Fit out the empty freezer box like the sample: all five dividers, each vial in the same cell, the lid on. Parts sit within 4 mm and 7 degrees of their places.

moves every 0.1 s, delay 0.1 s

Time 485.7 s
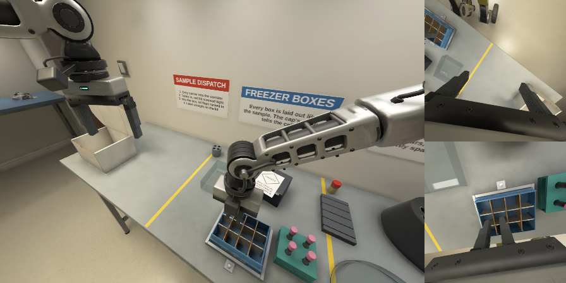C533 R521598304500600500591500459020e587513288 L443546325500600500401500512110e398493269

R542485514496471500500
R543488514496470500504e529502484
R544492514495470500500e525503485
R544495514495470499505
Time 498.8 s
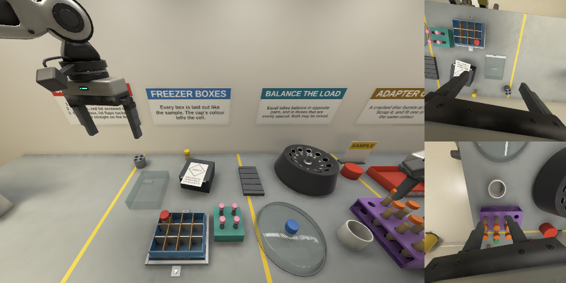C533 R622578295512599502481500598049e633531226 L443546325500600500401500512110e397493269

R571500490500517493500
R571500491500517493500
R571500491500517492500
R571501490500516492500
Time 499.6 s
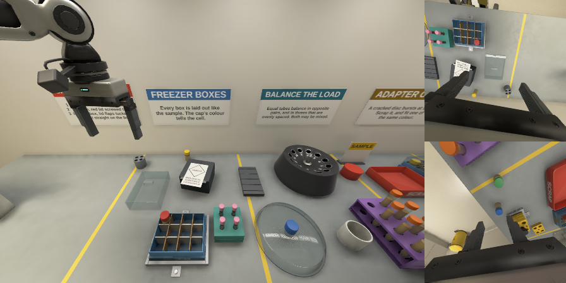C533 R683587286529595490531501595049e633532228 L443547325500600500401500512110e397493269

R531535497500506496500e498502521
R517528500500503497500e498505514
R507521501
R502512502
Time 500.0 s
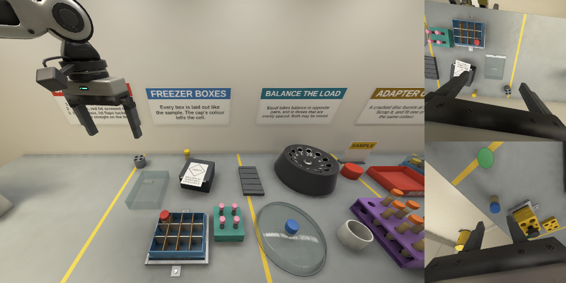C533 R692598285532594487537500593049e632533235 L443546325500600500401500512110e397493269

R500506501
R500503500
hold
hold
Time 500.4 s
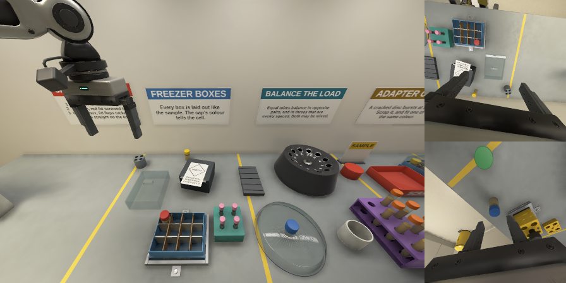C533 R692600285532594487537500593049e632534235 L443546325500600500401500512110e397493269

hold
R500510502
R499519503
R499521502
R500517501
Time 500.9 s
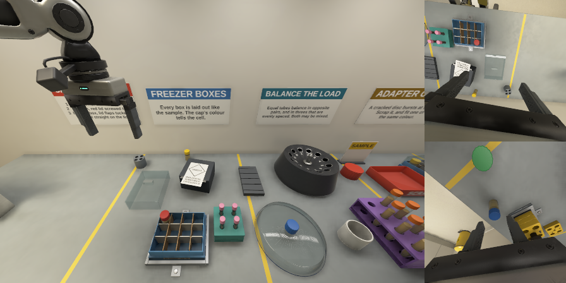C533 R692604285532594487537500593049e632535237 L443546325500600500401500512110e397493269

R500511500
R500505500
hold
R500500500
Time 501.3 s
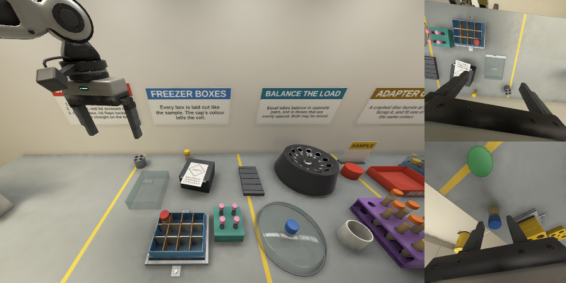C533 R692609286532594487537500593049e632536238 L443546325500600500401500512110e397493269

R500500500500500500473
hold
hold
hold
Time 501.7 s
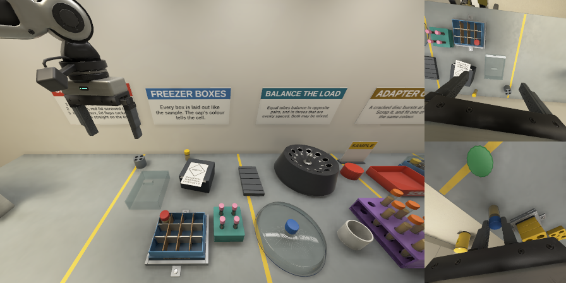C533 R692609286532594487537500593026e632536238 L443546325500600500401500512110e397493269

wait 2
R500488500
R499474499500501500500
R499462499
R498457499
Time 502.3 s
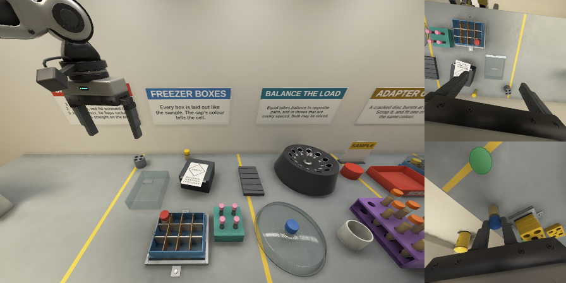C533 R692604285532594487537500593026e632535236 L443546325500600500401500512110e397493269

R491455500500502500500
R481456500500505500500
R467457501500509500500
R454459501500513500500
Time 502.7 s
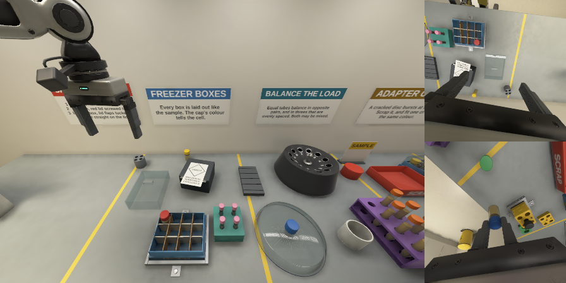C533 R686583285531594486542499591026e633531229 L443546325500600500401500512110e397493269

R443465500499515500500
R437471500499517501500
R433481501500518501500
R430490501500518501500e499494505
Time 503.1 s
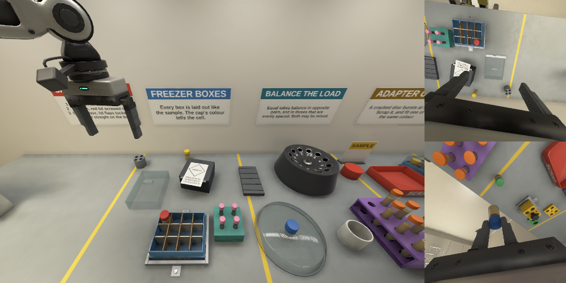C533 R665570285529594481558499581026e633530227 L443546325500600500401500512110e397493269

R428497501499519501500e498488508
R427500501499519502500e497483512
R427501501500519502500e496483515
R427501501500520501500
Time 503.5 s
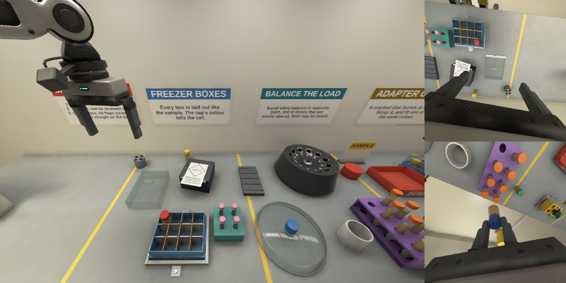C533 R632567286522594473580499560026e632524231 L443546325500600500401500512110e397493269

R427502501499520501500
R426502502499519502500
R426501502500519502500e488481530
R426501501500520501500e484478532
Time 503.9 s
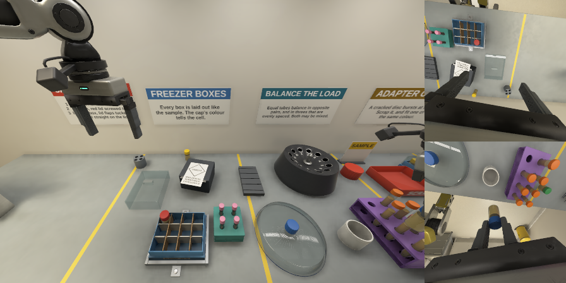C533 R605567286515594469592499540026e630520239 L443546325500600500401500512110e397493269

R426501501500520501500e481478534
R426502502499520502500e477479536
R426501502499520502500
R426501502500520501500
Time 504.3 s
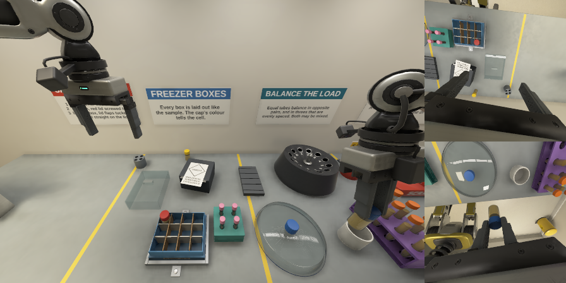C533 R571567287504594466600499509026e619508257 L443546325500600500401500512110e397493269

R426501502500519501500
R426501503500519502500
R425501503500520502500e457485533
R425502503500520502500e453485530
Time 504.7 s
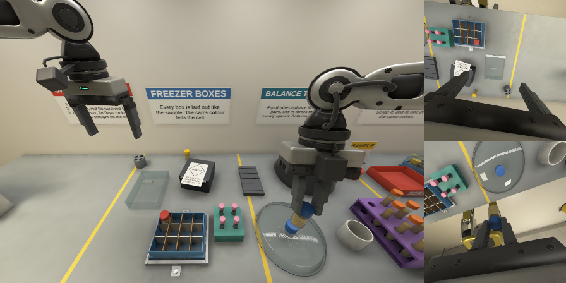C533 R541567288495594467598499482026e603502272 L443546325500600500401500512110e397493269

R425502503500520501500e450487527
R426504503499520501500e448491524
R427510503499519502500
R429518503500519502500
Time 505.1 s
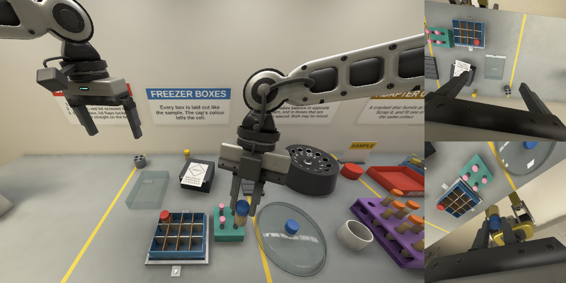C533 R514568289488594469591498459026e586498280 L443546325500600500401500512110e398493269

R433528503500518502500
R439535503500516501500
R448535503500514501500
R459532502500511501500
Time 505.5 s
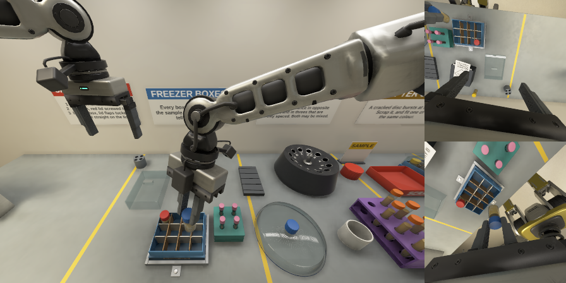C533 R487578290480594473579499438026e563500288 L443546325500600500401500512110e398493269

R475526501500507502500
R488520501500504501500
R496512501
R498506501
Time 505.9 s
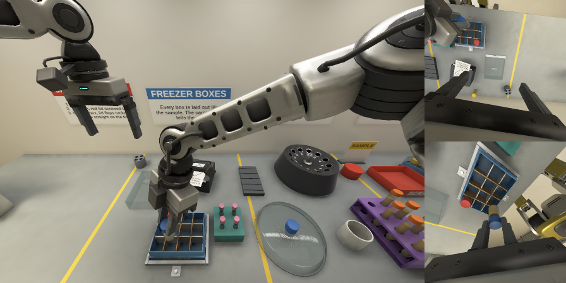C533 R476590290477594475571499430026e552506290 L443546325500600500401500512110e397493269

R499503500
hold
hold
hold
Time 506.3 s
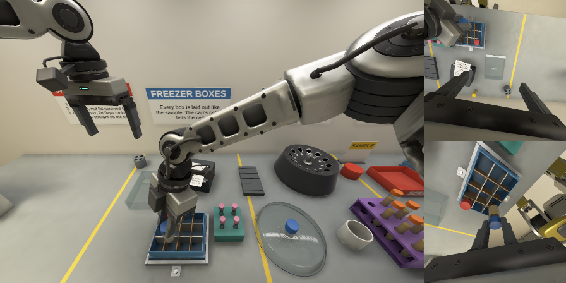C533 R475591291476594476571500430026e551507290 L443546325500600500401500512110e397493269

R500507498500500501500
R499515496499500502500
R499518496
R500518498499500501500
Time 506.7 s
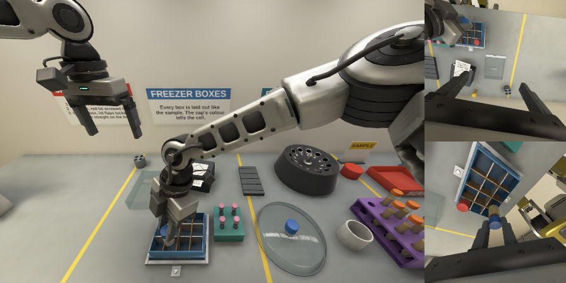C533 R475595290475593475571500430026e551508291 L443546325500600500401500512110e397493269

R500518500
R500517501
R501516500
R500514500
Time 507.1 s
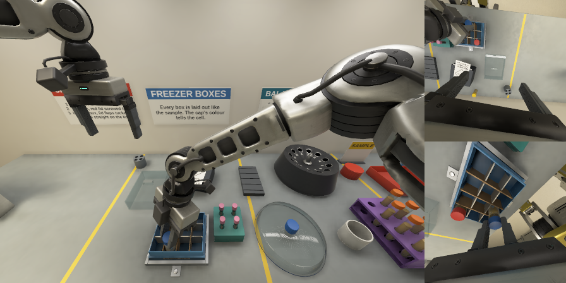C533 R475602289474593474571500430026e550513293 L443546325500600500401500512110e397493269

R500512500
R500509500
hold
R500501500
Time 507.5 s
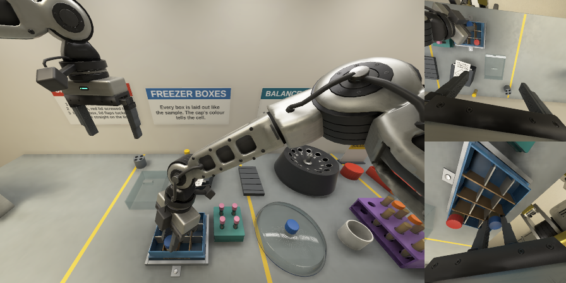C533 R475607289474593474571500430026e549516293 L443546325500600500401500512110e397493269

hold
hold
R500501500500500500510
R500498500500500500509
R500487500
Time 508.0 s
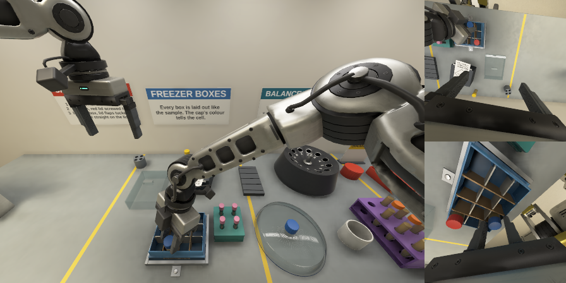C533 R475607289474593474571500430035e549516293 L443546325500600500401500512110e397493269

R502475500
R511464501501501500500
R523458501501502499500
R535453501501504499500
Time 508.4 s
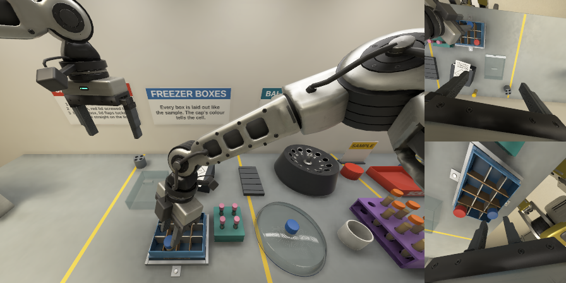C533 R478595290474593475570501429035e553510292 L443546325500600500401500512110e398493269

R543453501500505498503
R552458502501505498500
R558466502501505498500
R564478502501506498500
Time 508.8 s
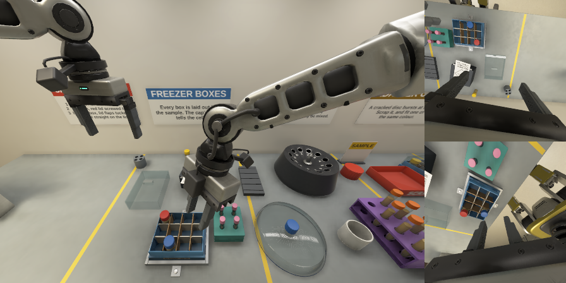C533 R498577290475594479565501424038e572496284 L443546325500600500401500512110e398493269

R567488502501506497500
R569496503501506497500
R570500503501506497504
R570501503501507497500
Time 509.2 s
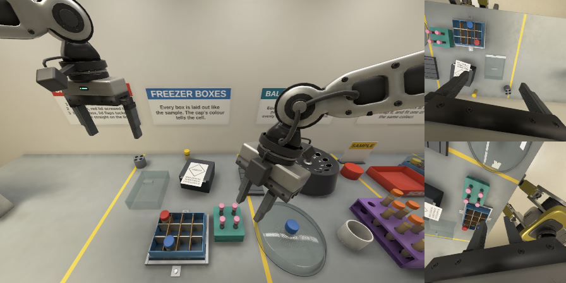C533 R530572292476596484557501418042e602494266 L443546325500600500401500512110e397493269

R570501503501507497500e553529462
R570501503501506496500e552542462
R571502503501507496500e544546461
R571502503501507496500e534539459
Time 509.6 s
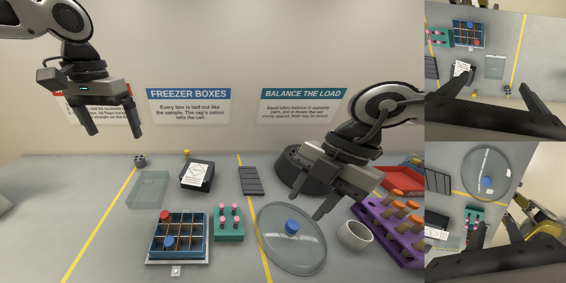C533 R555571293478597488550501413042e618504254 L443546325500600500401500512110e397493269

R571502503501507496504e525533460
R571502503501507496500
R571502503501507496500
R572501503500506496500
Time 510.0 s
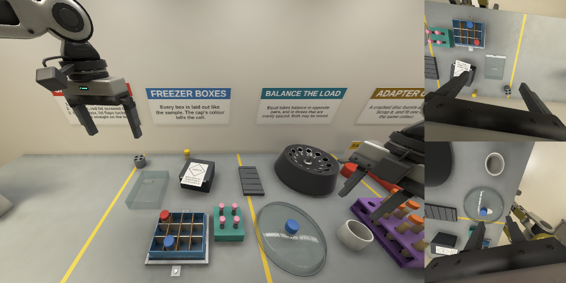C533 R585572294480598492540501409046e630519237 L443546325500600500401500512110e397493269

R572501503500506496500
R571501503501507496500
R571502503501507496503
R572503502500507496500
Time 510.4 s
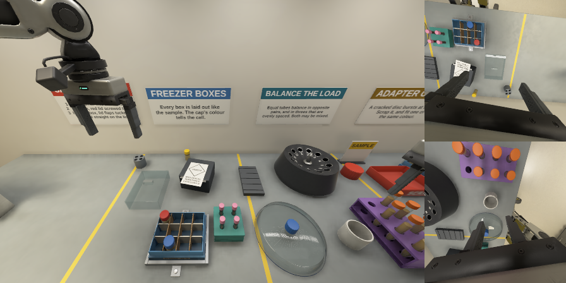C533 R614572295484599495531501405046e633527227 L443546325500600500401500512110e397493269

R572507502500507496500
R569515503501507496500
R565526503501506496500
R560536502500505497500
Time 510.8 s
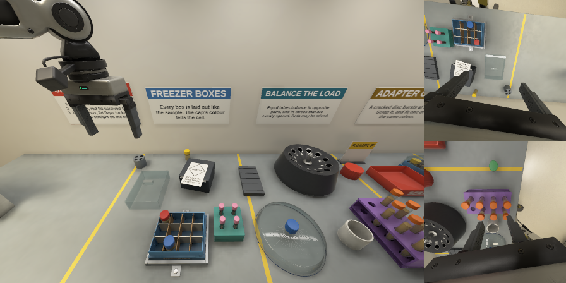C533 R643576296487599498522501402049e633529227 L443546325500600500401500512110e397493269

R553543501500505497500
R544542501500504497500
R534537501500503497500
R521528501500502497500
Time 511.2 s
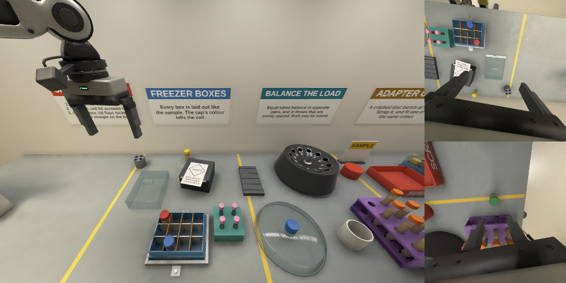C533 R664594297490599499515500401049e632530237 L443546325500600500401500512110e397493269

R510521500
R503512500
R502506500
R501503501
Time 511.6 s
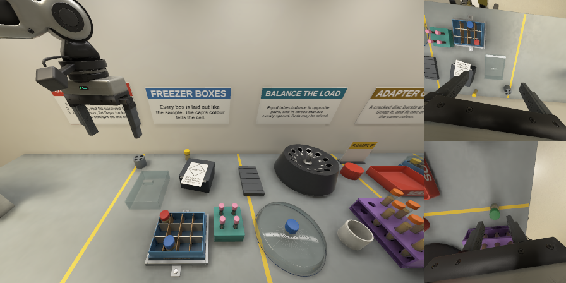C533 R667600297491600499514500401049e632532239 L443546325500600500401500512110e397493269

hold
hold
hold
R500510500
R501520500
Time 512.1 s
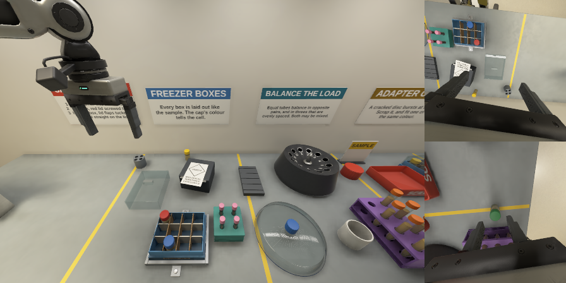C533 R667601297492600499514500401049e631532240 L443546325500600500401500512110e398493269

R501522500
R500518500
R500511500
R500505500500500500473
